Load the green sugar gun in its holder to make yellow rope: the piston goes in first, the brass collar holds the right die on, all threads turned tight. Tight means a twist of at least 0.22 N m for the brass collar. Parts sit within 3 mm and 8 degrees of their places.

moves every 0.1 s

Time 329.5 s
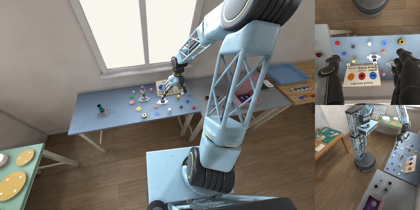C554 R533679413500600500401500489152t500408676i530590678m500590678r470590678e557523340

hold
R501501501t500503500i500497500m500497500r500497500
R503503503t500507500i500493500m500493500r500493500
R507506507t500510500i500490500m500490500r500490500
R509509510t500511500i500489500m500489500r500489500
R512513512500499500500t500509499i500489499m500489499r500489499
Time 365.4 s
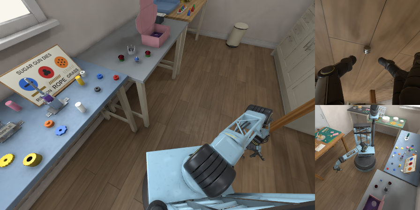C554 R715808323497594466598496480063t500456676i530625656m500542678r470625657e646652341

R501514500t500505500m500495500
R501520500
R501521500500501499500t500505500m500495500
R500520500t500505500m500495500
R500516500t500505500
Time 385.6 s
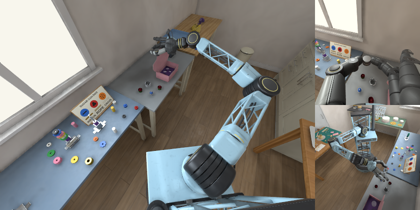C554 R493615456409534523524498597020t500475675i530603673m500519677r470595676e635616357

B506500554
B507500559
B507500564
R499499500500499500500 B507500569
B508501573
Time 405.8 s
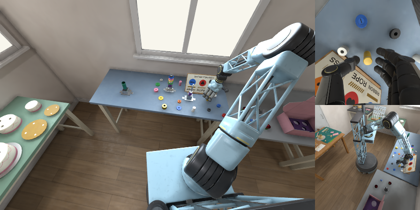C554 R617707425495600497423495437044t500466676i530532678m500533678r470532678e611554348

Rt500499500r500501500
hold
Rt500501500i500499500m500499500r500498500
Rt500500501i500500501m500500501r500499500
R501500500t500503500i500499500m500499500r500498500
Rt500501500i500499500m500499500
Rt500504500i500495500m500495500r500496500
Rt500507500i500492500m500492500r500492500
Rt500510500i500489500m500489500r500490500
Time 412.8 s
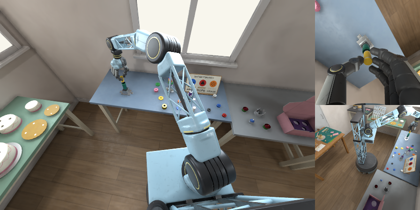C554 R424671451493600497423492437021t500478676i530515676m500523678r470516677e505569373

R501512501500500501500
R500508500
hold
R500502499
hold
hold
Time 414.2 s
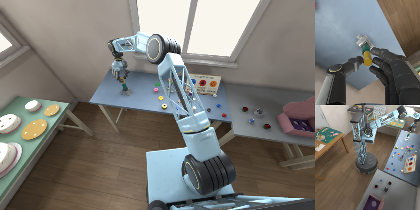C554 R424676451492600497423491437027t500475676i530518676m500525678r470518677e506570374

Rt500494500i500509501m500504500r500509501
Ri500507501m500501500
Rt500499500i500504501m500499500r500504501
hold
R500495500500500499500
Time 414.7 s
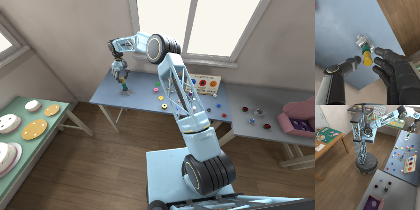C554 R424676451492600497423492437036t500470676i530527678m500529678r470528678e505570374

R500486500500500498500
R499482500500500497500
R500483499500500497500
R500489500
R500495500500500499500
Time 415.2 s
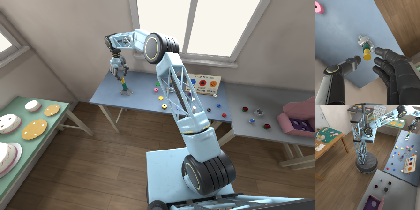C554 R424668451496600497423495437036t500470676i530528678m500529678r470528678e503568372

hold
hold
Rt500504500i500497500m500496500r500496500
Rt500505500i500495500m500494500r500494500
Rt500505500
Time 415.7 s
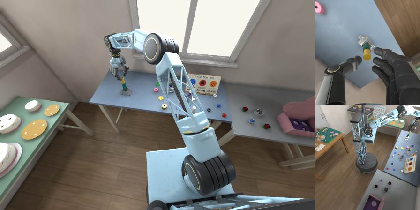C554 R424669451496600497423495437029t500473676i530525678m500525678r470524678e503569372

Rt500505500i500495500m500494500r500494500
Rt500505500i500495500m500494500r500494500
Rt500505500i500495500m500494500r500494500
Rt500505500i500495500m500494500r500494500
Rt500505500i500495500m500494500r500494500
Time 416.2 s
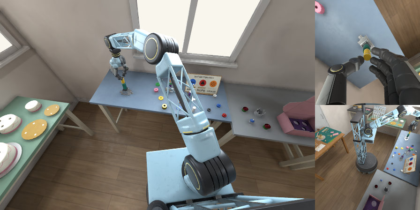C554 R424669451496600497423495437014t500479676i530518678m500517679r470516678e503569372

Rt500505500i500495500m500494500r500494500
Rt500505500i500495500m500494500r500494500
Rt500505500i500495500m500494499r500494499
Rt500505500i500495500m500494499r500495499
Rt500505500i500495500
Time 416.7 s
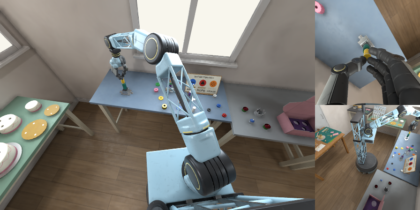C554 R424669451496600497423495437000t500486676i530511678m500508678r470508678e503569372

Rt500505500i500495500r500498500
R501503500t500502500i500499500m500501500r500501500
R501508500t500504498i500498499m500497499r500498499
R500513500t500503498r500498499
R500515500t500508497i500497499m500494498r500495499
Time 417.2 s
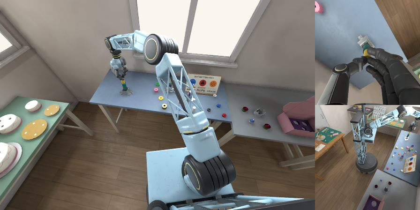C554 R424671451496600497423495437000t500488676i530507677m500508677r470506677e503570373

R500519500t500505498i500499500m500496500r500498500
R500523500
R500526500
R500527500
R501526500
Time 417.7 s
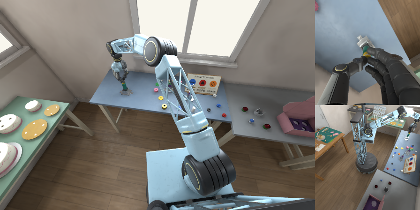C554 R423679451496600497423495437000t500488676i530506677m500508678r470504677e502573374

R501524500
R501520500
hold
R501513500i500499500m500497500
Rt500506498m500496500r500499500
Rt500507497i500498499
R501509500t500505498i500501500m500498500r500501500
R501501500t500497499i500509500m500506501r500510501
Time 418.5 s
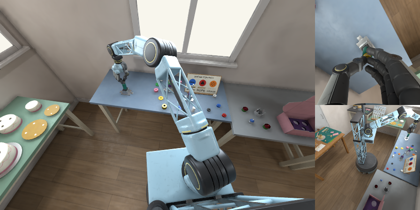C554 R423681451496600497423495437000t500488676i530505677m500507677r470503677e502574375

R501493500t500499500i500506501m500504501r500508501
R501486500t500494501i500509501m500508501r500511501
R508483496t500491501i500509501m500509501r500510501
R521489491t500488500i500511500m500511500r500511500
R535495486t500487500i500512500m500512500r500512500
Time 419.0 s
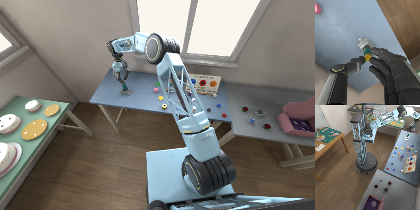C554 R427676449496600497423495437014t500481676i530518678m500518678r470518678e506568373

R546499481500499500500t500487500i500512500m500512500r500512500e538466493
R552502478t500487500i500512500m500512500r500512500
R554505478t500489500i500511500m500511500r500511500
R553506478499499500500i500507500
R553507478499498500500
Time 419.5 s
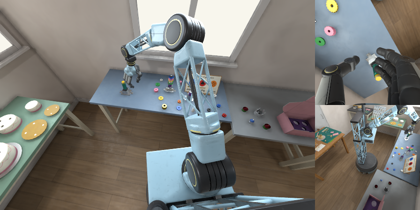C554 R453678438496600497424495436046t500464676i530534678m500534678r470534678e525551367

R553507478500498499500
R553507478500498499500
R553506478499498500500
R554506479499498500500
R554507480499498500500
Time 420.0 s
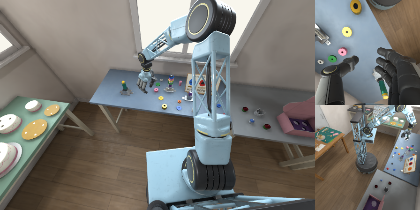C554 R481681426496600498426495433050t500463676i530535678m500536678r470536678e542539359

R552507479499498499500
R553507480499498499500
R554507480
R554507481500498500500
R554507481500498500500
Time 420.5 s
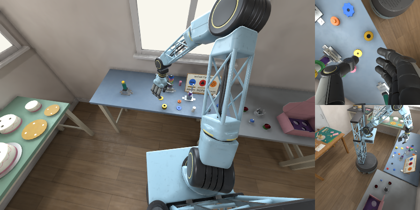C554 R509685416496600497428495430050t500463676i530535678m500536678r470536678e557532352

R554506481499498500500
R555507482499498499500
R555507483500498499500
R554507483500498500500
R555507483499498500500
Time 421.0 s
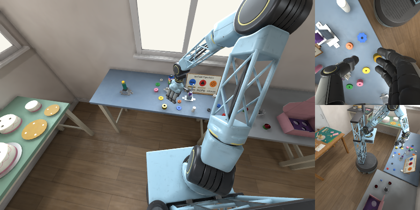C554 R538689406496600497431495428050t500463676i530535678m500536678r470536678e572529344

R556507484499498499500
R555507485500498499500
R555506485500498500500
R555506486500498500500
R556507486500498499500
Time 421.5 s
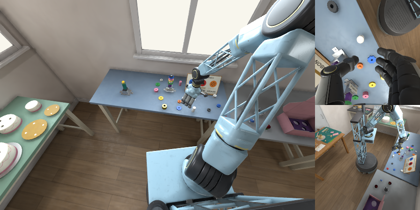C554 R567692398496600497434495425050t500463676i530535678m500536678r470536678e588529336

R555507487500498499500
R556507488500498500500
R557507489500498500500
R556507489499498499500
R555507489499498499500
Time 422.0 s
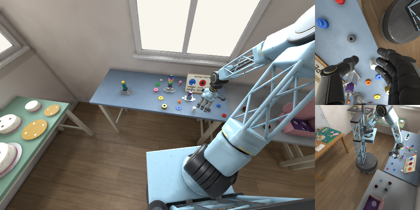C554 R596696392496600496437495422050t500463676i530535678m500536678r470536678e603532328

R556507489500498499500
R557507489500498500500
R556508489500498500500
R554510489
R553512490500499499500
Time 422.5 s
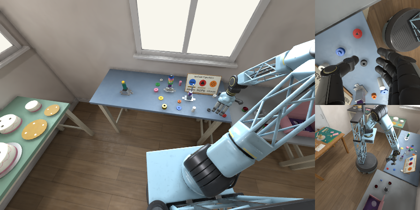C554 R625700386496600496440494420050t500463676i530535678m500536678r470536678e619538320

R546513491500498499500
R537515493
R525515495
R513513497
R505509499
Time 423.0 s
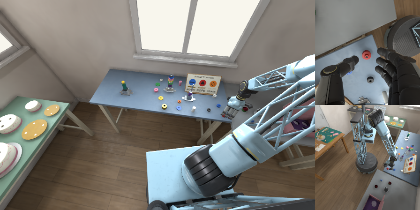C554 R643708382496600496441495419050t500463676i530535678m500536678r470536678e629546318

hold
R500501500
hold
R500500500500499500500
hold
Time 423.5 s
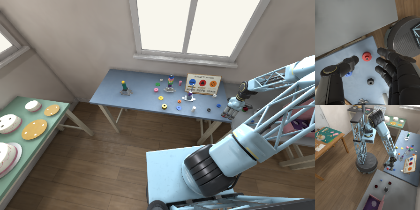C554 R643709382497600496442495419050t500463676i530535678m500536678r470536678e629546318

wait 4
R499500501
hold
hold
hold
R498506501
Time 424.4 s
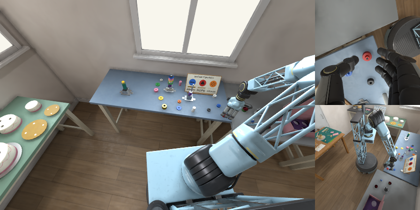C554 R643709383497600496442495419050t500463676i530535678m500536678r470536678e629547319

R497512502
R497515502
R499514501501501499500
R500512500
R500509500
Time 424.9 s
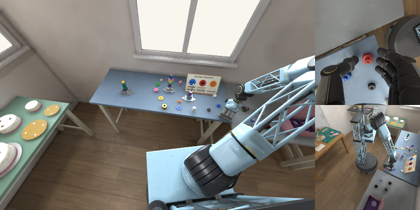C554 R642716383497600497441496419050t500463676i530535678m500536678r470536678e631550323

R500505500
hold
hold
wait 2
Rt500503500i500497500m500496500r500496500
Rt500506500i500493500m500493500r500493500
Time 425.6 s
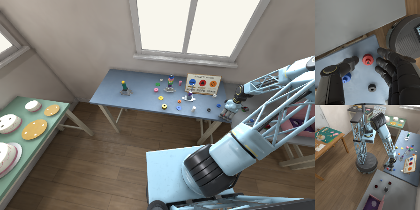C554 R642717383498600497441497419048t500463676i530534678m500534678r470534678e631551323

Rt500510500i500490500m500490500r500490500
Rt500511500i500489500m500489500r500489500
Rt500510500i500495500m500495500r500495500
Rt500504500i500495500m500495500r500495500
Rt500501500i500500499m500498500r500499500
Rt500504498i500498499m500496498r500498499
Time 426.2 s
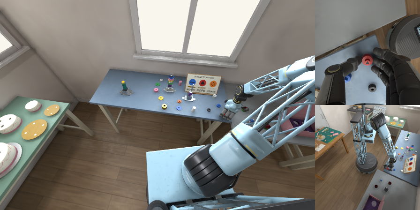C554 R642717384498600497441497419031t500472676i530523678m500525679r470523678e631551323

Rt500508498i500497499m500494498r500497499
Rt500509497
R499496500i500497499m500493498r500497499
R497488500t500508498i500497500m500492498r500497499
R488479502
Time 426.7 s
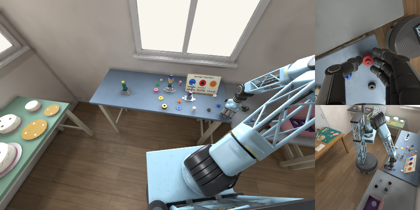C554 R641714384498600497441496419028t500474675i530519677m500526679r470519677e630550322

R474474504t500504499i500500501m500492498r500500501
R460475508t500501500i500502501m500493498r500502501
R451479510
R446484511
R445487511i500501500
